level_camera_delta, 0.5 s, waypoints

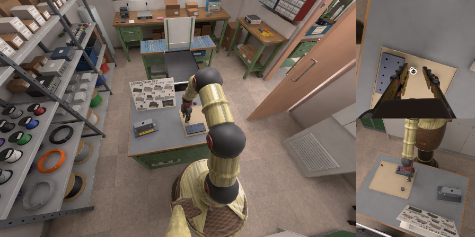R 71 936 593, -1 100 -1, -53 1 85, 42. Base. Camera 1028, 0 85 53, 100 0 0

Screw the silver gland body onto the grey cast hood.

R525524505500498499500 B500500500
